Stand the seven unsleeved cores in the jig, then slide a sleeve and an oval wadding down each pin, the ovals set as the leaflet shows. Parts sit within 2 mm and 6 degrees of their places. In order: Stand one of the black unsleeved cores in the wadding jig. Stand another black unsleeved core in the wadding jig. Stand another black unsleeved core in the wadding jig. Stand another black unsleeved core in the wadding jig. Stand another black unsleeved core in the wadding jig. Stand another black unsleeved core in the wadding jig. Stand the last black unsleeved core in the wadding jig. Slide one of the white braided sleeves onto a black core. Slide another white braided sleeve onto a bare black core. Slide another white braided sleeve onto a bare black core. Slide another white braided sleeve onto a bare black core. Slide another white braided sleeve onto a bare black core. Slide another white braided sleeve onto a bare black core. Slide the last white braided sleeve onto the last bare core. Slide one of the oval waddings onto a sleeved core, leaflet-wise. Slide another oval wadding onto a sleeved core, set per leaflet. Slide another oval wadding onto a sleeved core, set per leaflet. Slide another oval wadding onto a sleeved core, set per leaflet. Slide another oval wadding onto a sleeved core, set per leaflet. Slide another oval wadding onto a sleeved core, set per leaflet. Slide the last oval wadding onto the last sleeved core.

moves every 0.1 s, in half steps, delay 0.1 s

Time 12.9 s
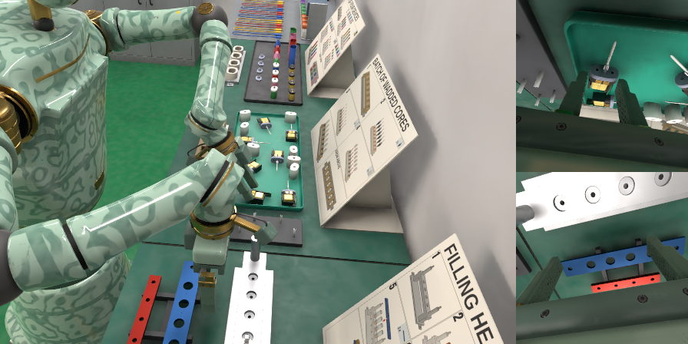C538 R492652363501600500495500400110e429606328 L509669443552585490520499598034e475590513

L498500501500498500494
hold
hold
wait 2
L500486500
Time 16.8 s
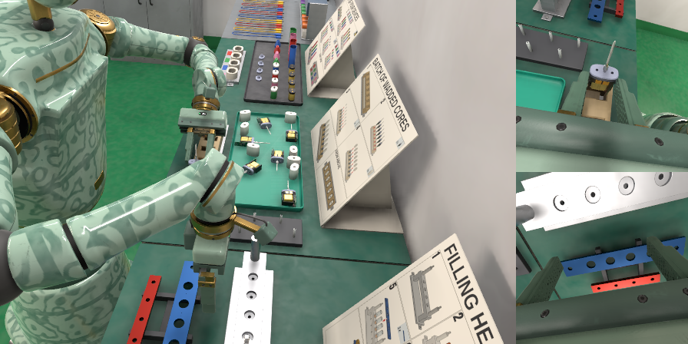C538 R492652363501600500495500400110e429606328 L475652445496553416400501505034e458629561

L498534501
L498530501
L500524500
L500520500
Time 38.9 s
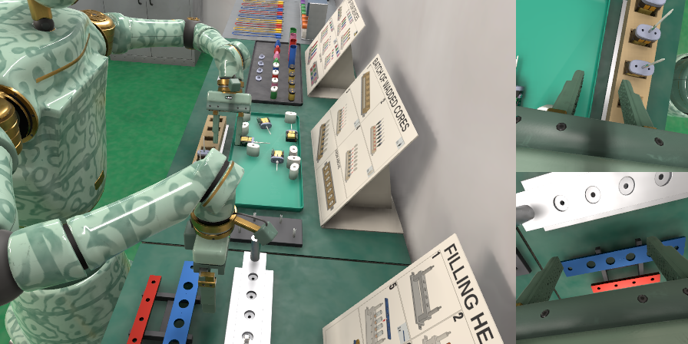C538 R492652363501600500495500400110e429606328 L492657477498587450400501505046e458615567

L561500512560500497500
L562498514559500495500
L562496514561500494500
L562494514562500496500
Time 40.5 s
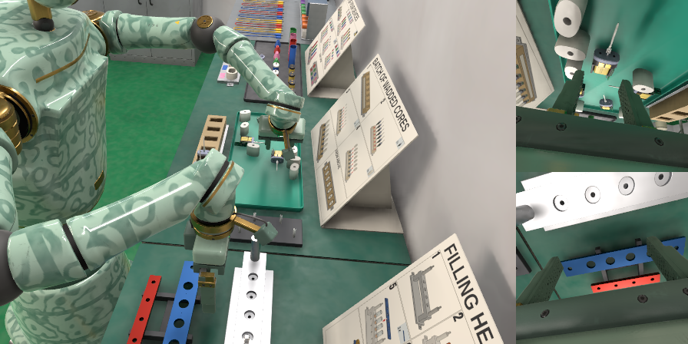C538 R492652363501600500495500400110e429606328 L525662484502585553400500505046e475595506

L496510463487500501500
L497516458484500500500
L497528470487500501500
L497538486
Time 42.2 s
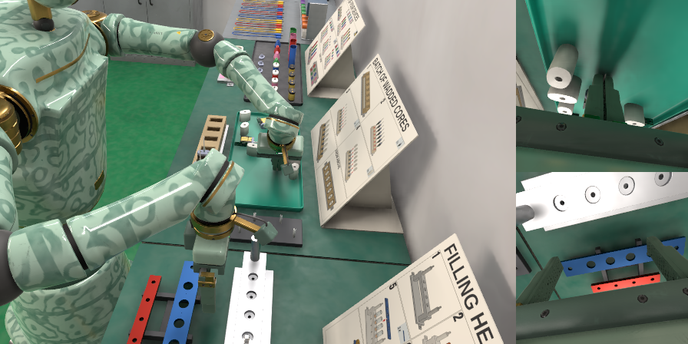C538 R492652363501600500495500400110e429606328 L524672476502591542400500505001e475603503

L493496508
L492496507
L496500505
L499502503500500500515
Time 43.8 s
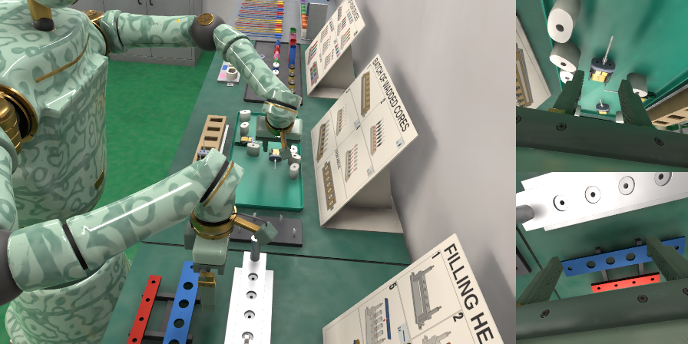C538 R492652363501600500495500400110e429606328 L523662484502587550400500505046e476594508

L501496513506500499500
hold
hold
hold
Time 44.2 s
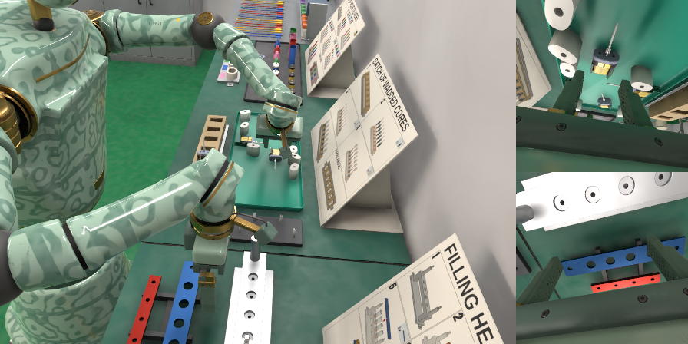C538 R492652363501600500495500400110e429606328 L524662486502585553400500505046e476594508

L498504501
L498512501498502501500
L499522503
L499530503
L498526501
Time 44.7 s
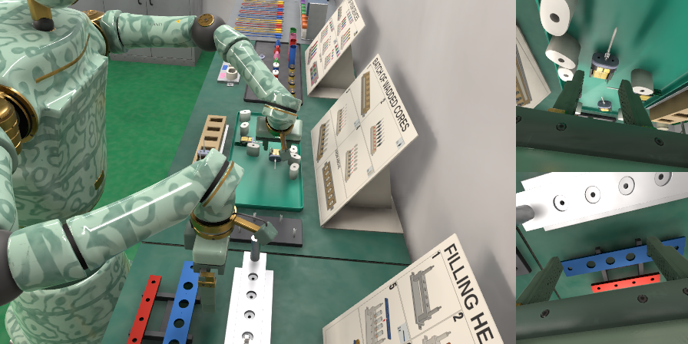C538 R492652363501600500495500400110e429606328 L523665486502585552400499506046e476595508

L500516500
L500508500
L498502501500498500484
hold
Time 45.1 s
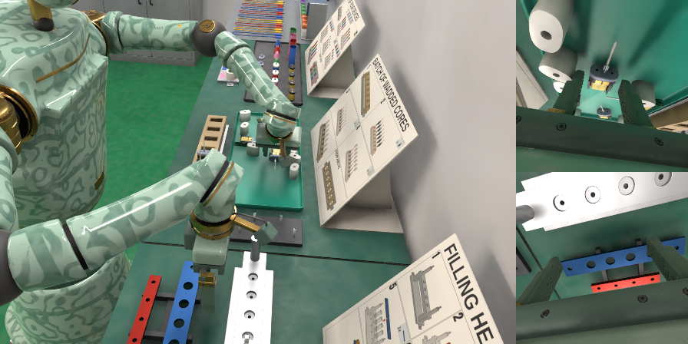C538 R492652363501600500495500400110e429606328 L524669487502585552400499506046e476598508

L497498499501498497500
hold
L500498500
L500498500500500500494
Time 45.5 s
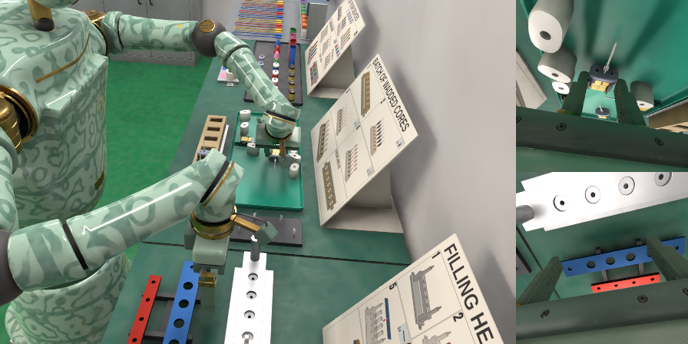C538 R492652363501600500495500400110e429606328 L523669486502585553400500504034e476598508

hold
hold
hold
L498486501
L498470501498500501500
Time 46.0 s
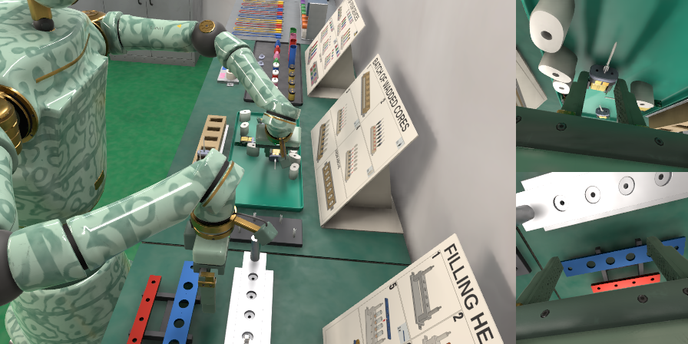C538 R492652363501600500495500400110e429606328 L523669486502585553400500504034e476598508

L489450501491500500500
L479438500482500501500e498460558
L464450501467500502500
L453472501455500505500
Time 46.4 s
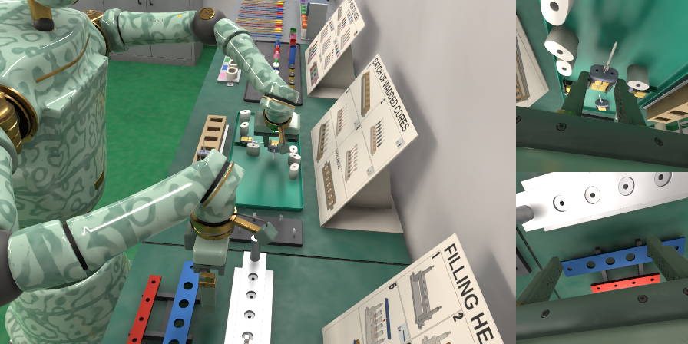C538 R492652363501600500495500400110e429606328 L521659486503588547400501505034e476591514

L444486499446498505500
L441490496443498504500
L438492495441500505500
L439490497441500505500
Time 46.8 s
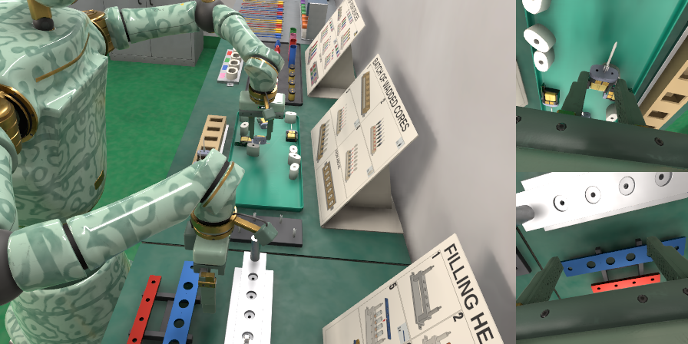C538 R492652363500600500495500400110e429606328 L510655486501599511400501504034e472593541

L439490497441500505500
L437488498441500505500
L437488498441500505500
L437486498439500506500
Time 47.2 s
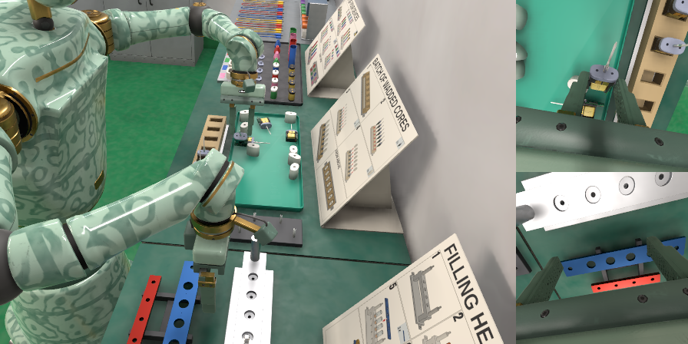C538 R492652363501600500495500400110e429606328 L497653485499595468400500504034e461606564

L439484497438500504500
L440484499440500503500
L443486500446502505500
L453488501452502504500
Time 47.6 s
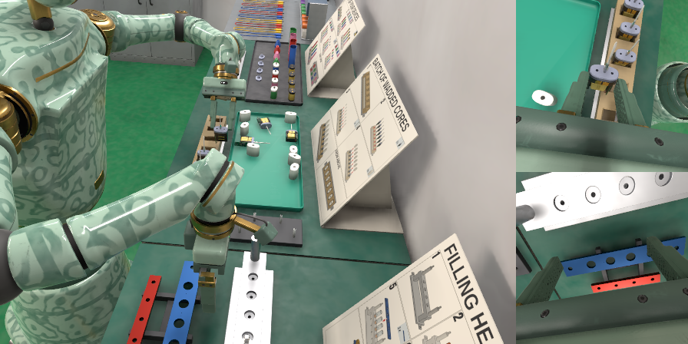C538 R492652363501600500495500400110e429606328 L484650484497572431400500504034e443616580

L469500501467500502500
L482512501483498502500
L493512499494500501500
hold
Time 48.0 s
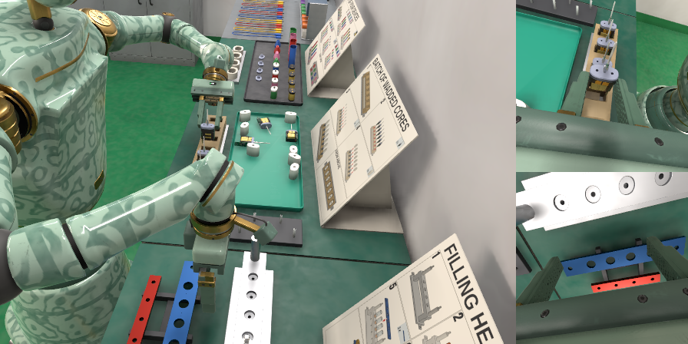C538 R492652363501600500495500400110e429606328 L477650485497553415400500504034e432620586

L498500501500500500500
hold
L500500500
L500512500502502499500
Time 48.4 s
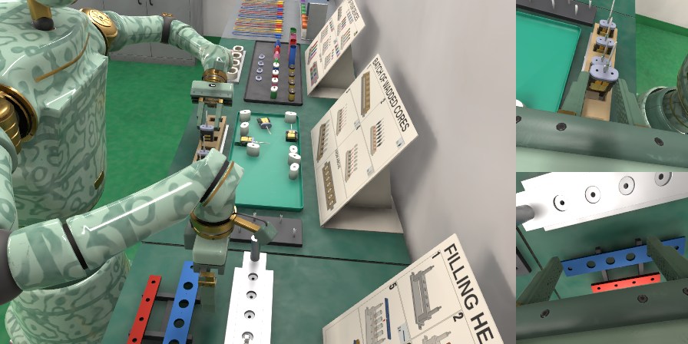C538 R492652363501600500495500400110e429606328 L477651485496553415400500504034e432620586

L500526500
L498536501503500501500
L498538501
L500532500502500499500
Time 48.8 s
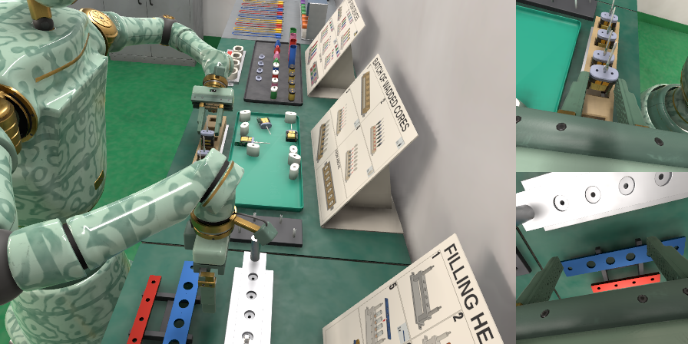C538 R492652363501600500495500400110e429606328 L477656485496554416400500505034e432622585

L500526500
L498516501
hold
hold
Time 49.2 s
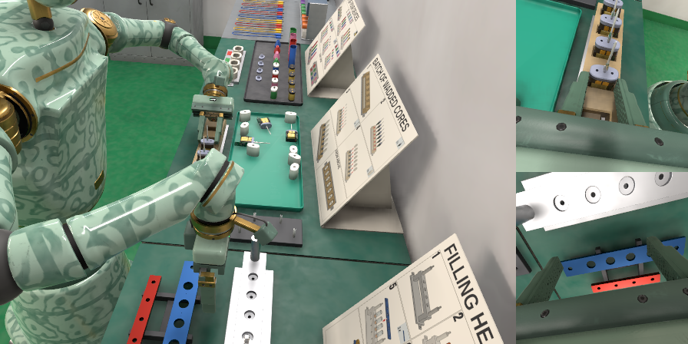C538 R492652363501600500495500400110e429606328 L477662485496554416400500505034e432624585

hold
hold
hold
L501496502
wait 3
L498498501500500500512
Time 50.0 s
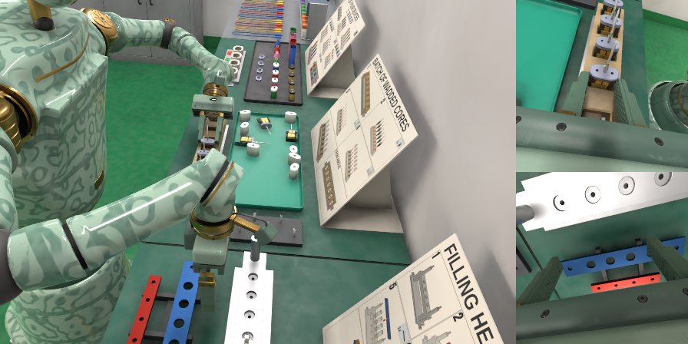C538 R492652363501600500495500400110e429606328 L477662485496554416400500505034e432624585

L499498503
hold
L498496505
L500488512
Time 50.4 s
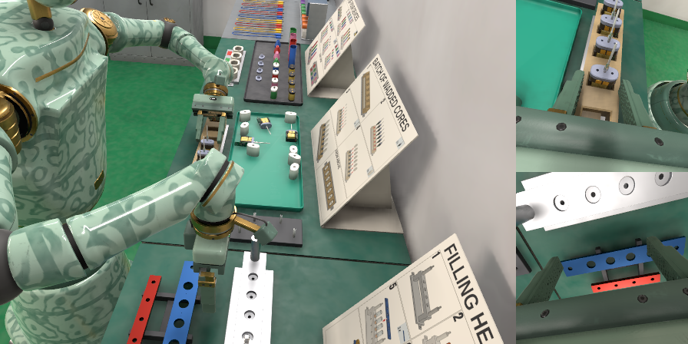C538 R492652363501600500495500400110e429606328 L477661485496554416400500505046e432624585

L501480518503498501500
L507474526507492505500
L514474529513486511500
L522484524521476518500
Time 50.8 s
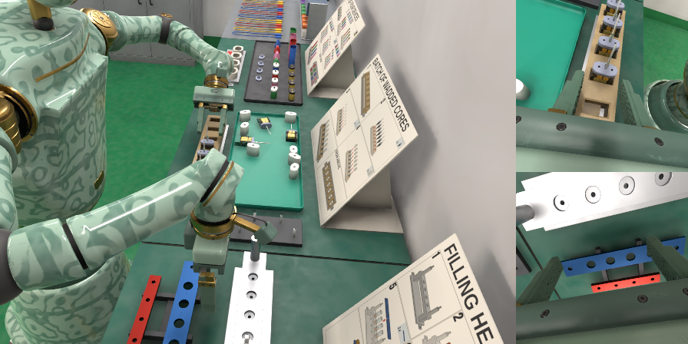C538 R492652363501600500495500400110e429606328 L478657490498557418400497501046e430621587

L528496514528470526500
L531500510533466530500
L532502512534464529500
L531502515534462529500
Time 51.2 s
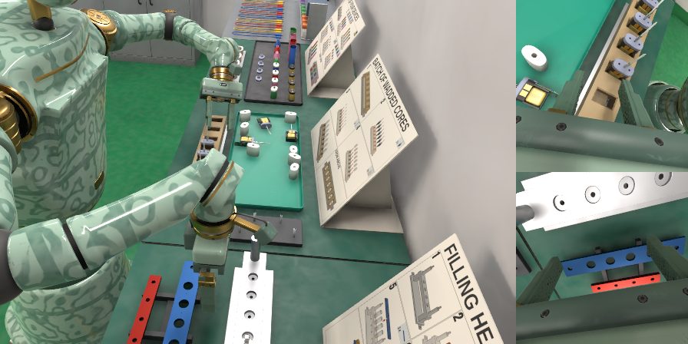C538 R492652363501600500495500400110e429606328 L485656493502573432405480476046e435617585

L531500515535462531500e551478472
L530498513535462531500
L528498514534462529500
L527500515534464529500
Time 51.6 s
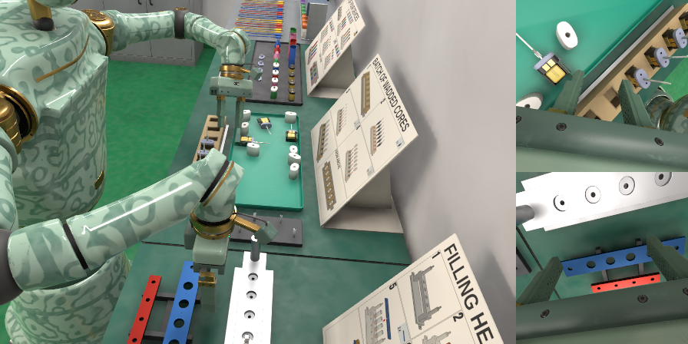C538 R492652363501600500495500400110e429606328 L491656497499588453423470444046e445613579

L527498515537464530500
L526496513535464531500
L526496513534464529500
L526496513534464529500
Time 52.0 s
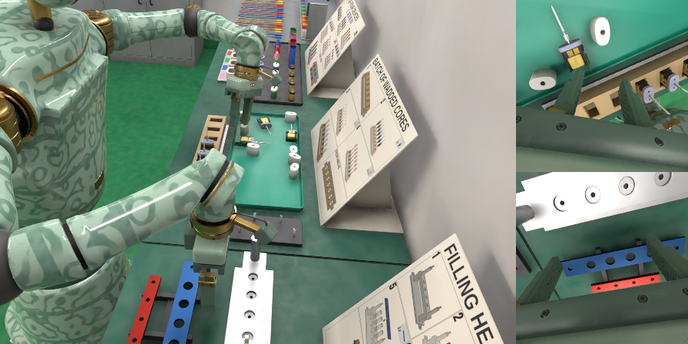C538 R492652363501600500495500400110e429606328 L497656500487596476450472418046e457608569

L525496511535462531500
L525496511534464529500
L522496511533466527500
L518508508530470525500
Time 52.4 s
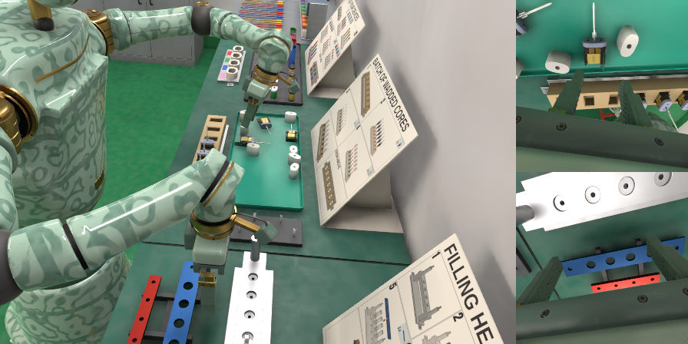C538 R492652363501600500495500400110e429606328 L503655503469595494480487403046e466602557

L515522506522476520500
L507530505513488511500
L502530503504496503500
L500518500
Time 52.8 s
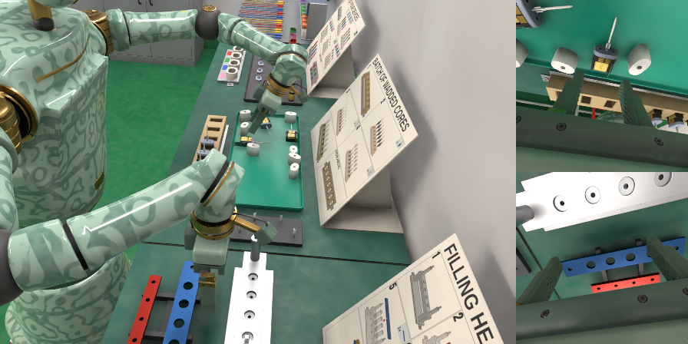C538 R492652363501600500495500400110e429606328 L506660504457590502495500400046e471601546

hold
L497500499502500499500
hold
L498498501500500500500
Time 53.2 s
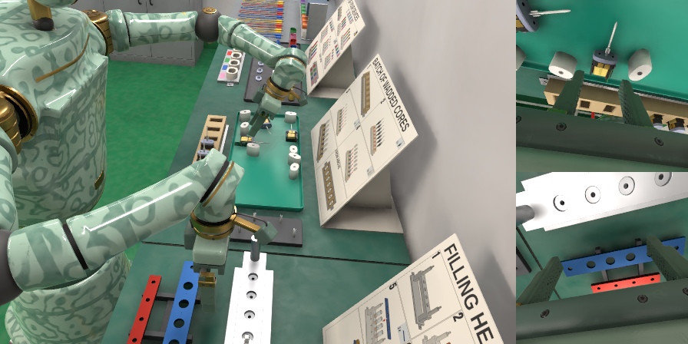C538 R492652363501600500495500400110e429606328 L506661504458591502496500400046e471603546

L500500500
L498506501498502501500
L497514502497504499500
L498524501
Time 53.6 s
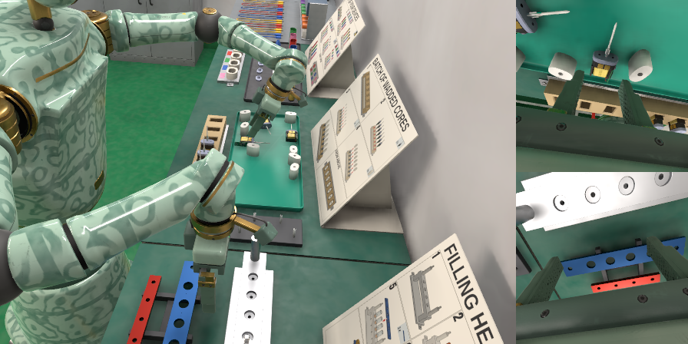C538 R492652363501600500495500400110e429606328 L506663504457590502495499400046e471603545

L498530501
L498528501
L500520500
L500510500
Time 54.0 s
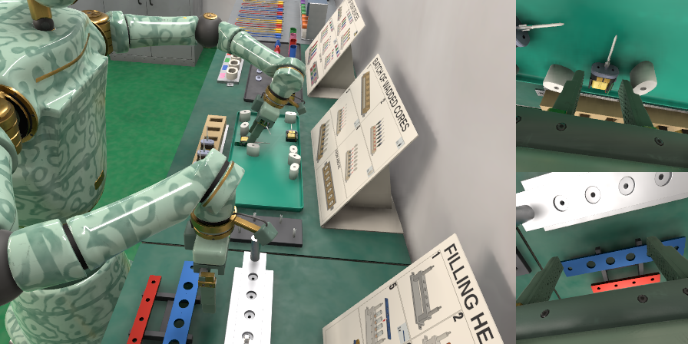C538 R492652363501600500495500400110e429606328 L505668504458591502494499400046e471606546

L498502501502498499484
hold
L500498500500498500500
L500498500500498500500
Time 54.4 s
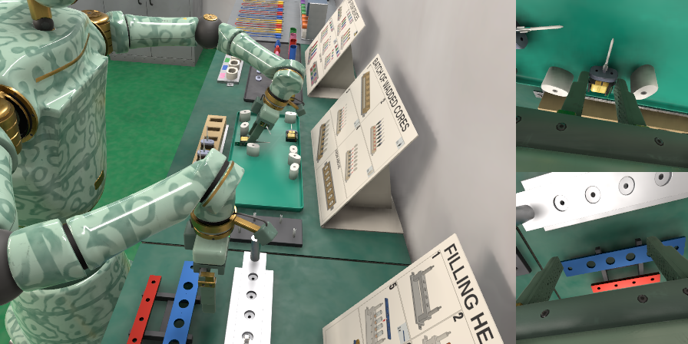C538 R492652363501600500495500400110e429606328 L505669504458591502495500400034e471607546

hold
L498498501500500500494
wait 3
L499486498
L497468499499500498500
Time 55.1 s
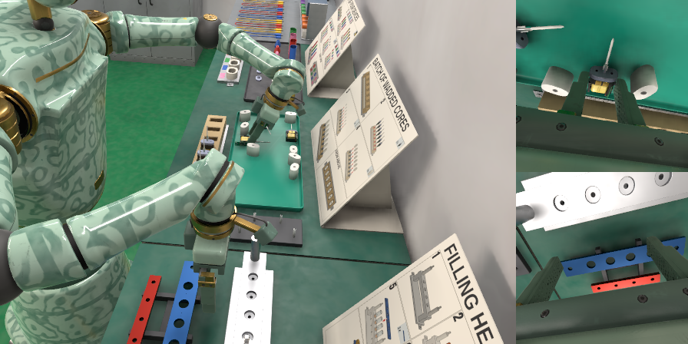C538 R492652363501600500495500400110e429606328 L505669504458591502496500400034e471607546

L496448500494504494500
L491438500490512490500
L485452497480520481500
L481472495470526475500
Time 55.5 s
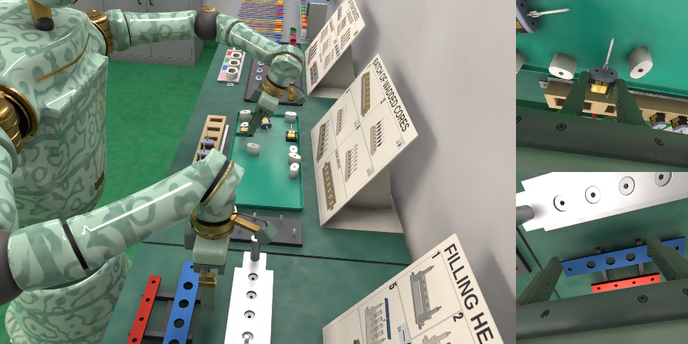C538 R492652363501600500495500400110e429606328 L505660504462593500491496400034e470602550

L477486496467530473500
L477492496465534469500
L474494494464534468500
L474492494462534468500
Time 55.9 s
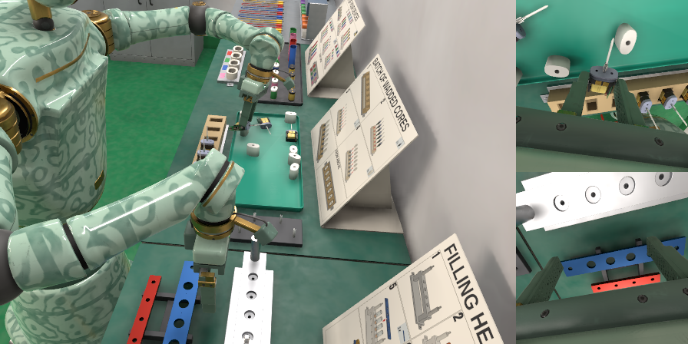C538 R492652363501600500495500400110e429606328 L500656503481597484466478408034e461604564

L474492494463534470500
L475490491463534470500
L473490492464534468500
L471490493464534468500
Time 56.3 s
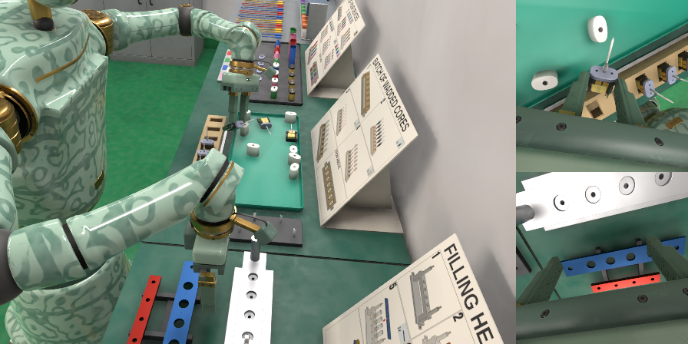C538 R492652363501600500495500400110e429606328 L495654501497592460438467429034e449610577

L471490493462536468500
L471488493462536468500
L471486493462534468500
L468486492463534470500
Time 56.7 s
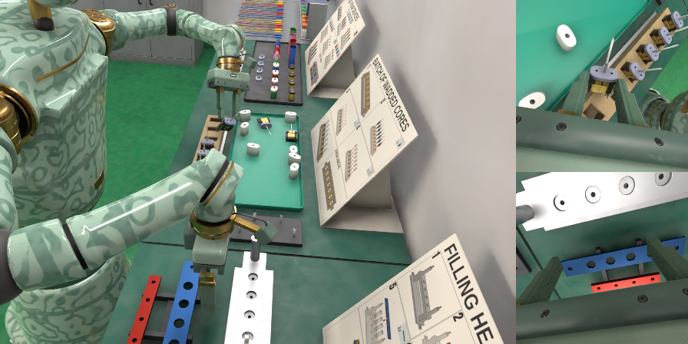C538 R492652363501600500495500400110e429606328 L489652500505577437414471457034e436613586

L467488493463534470500
L468488495464534468500
L469488497465532469500
L473492497469528474500
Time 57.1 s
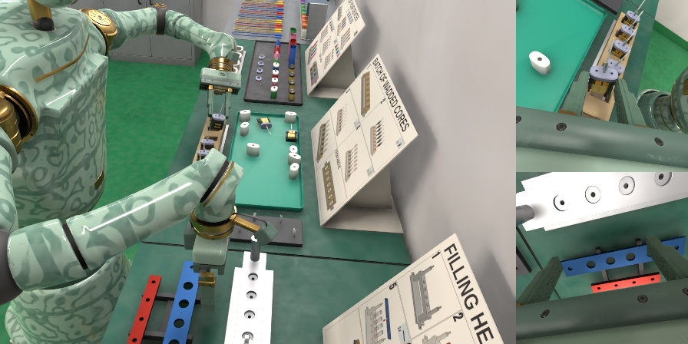C538 R492652363501600500495500400110e429606328 L482649498502556417402486487034e426615590

L480504497479520482500
L488512500488512491500
L495510498
hold
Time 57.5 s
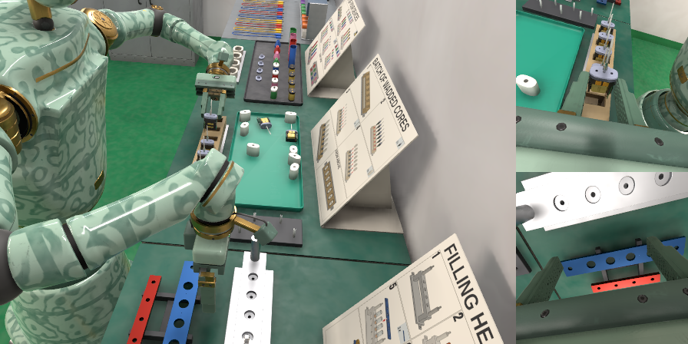C538 R492652363501600500495500400110e429606328 L478650498496542409400499504034e423617591

hold
L498500501
hold
L498508501502502499500
L500518500504506500500
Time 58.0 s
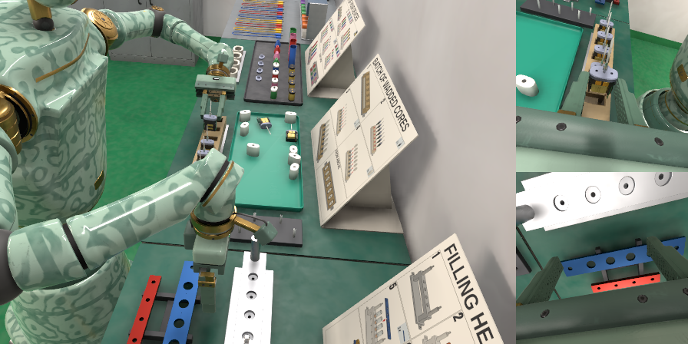C538 R492652363501600500495500400110e429606328 L478650498496542409400499504034e423617590

L501528502504508500500
L500532500504506500500
L500532500
L497528499500502500500
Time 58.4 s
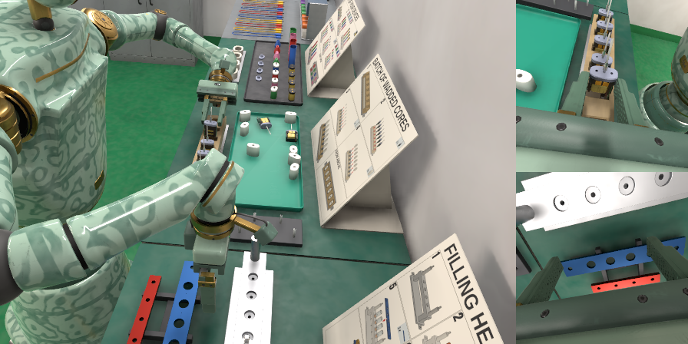C538 R492652363501600500495500400110e429606328 L478656498492545411400499509034e425619589

L498522501500502500500
L500518500
L497512499
hold
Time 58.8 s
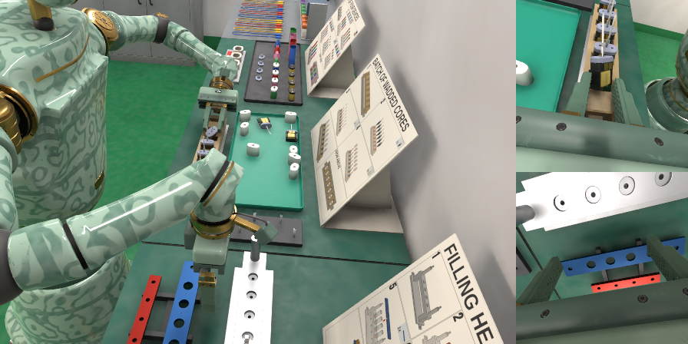C538 R492652363501600500495500400110e429606328 L478661498491545411400499510028e426621588

hold
L498498501500500500510
L499498503500500500520
hold
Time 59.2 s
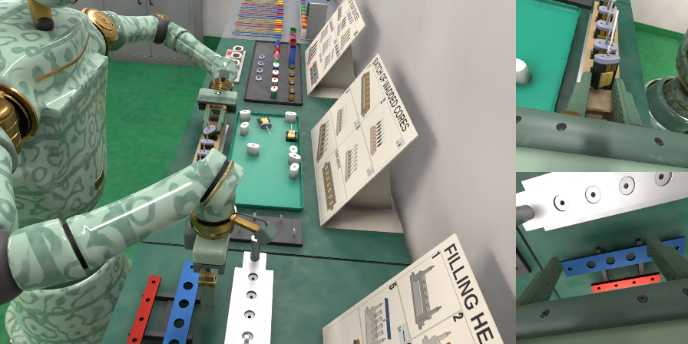C538 R492652363501600500495500400110e429606328 L478662498491545411400499509030e426622588

L501498502
hold
L499498503
hold
hold
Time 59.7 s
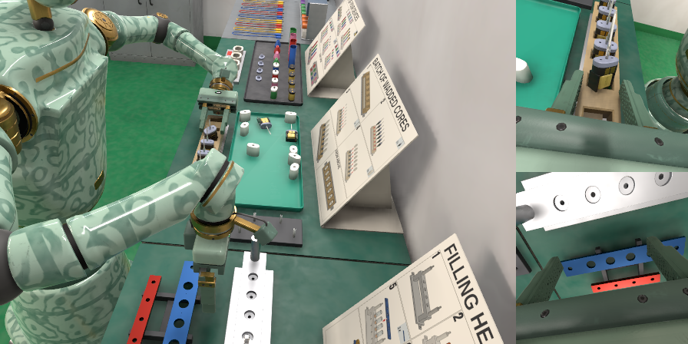C538 R492652363501600500495500400110e429606328 L478662499491545411400499509048e426621589

hold
L499488507500500500503
L502480515502498499500
L500480512509492500500
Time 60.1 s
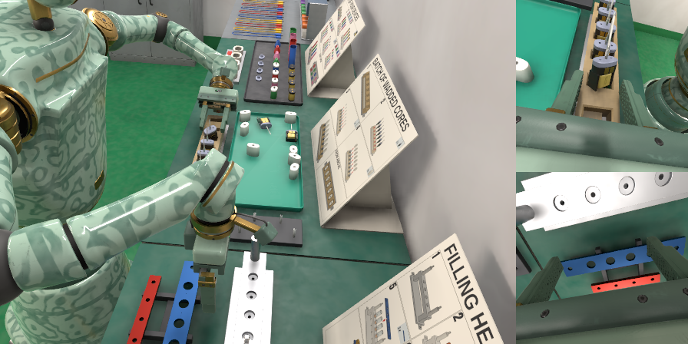C538 R492652363501600500495500400110e429606328 L478660500492545411400499509051e425621589

L498486501519486501500
L498492492532478500500
L498494488542470502500
L497492486547466502500
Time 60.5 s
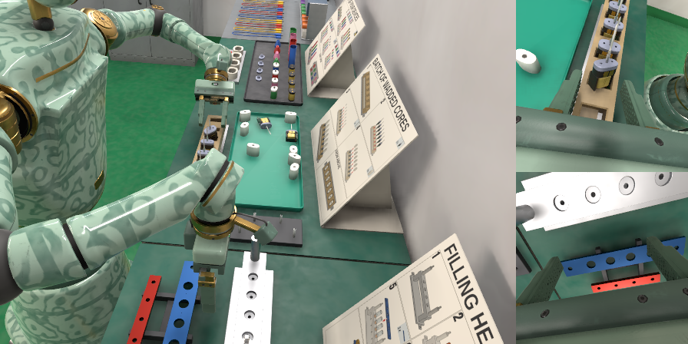C538 R492652363501600500495500400110e429606328 L478658500502561420400498496051e423616591

L495492487547464499500
L496492489547464499500
L499490489547464499500
L500490491547462499500
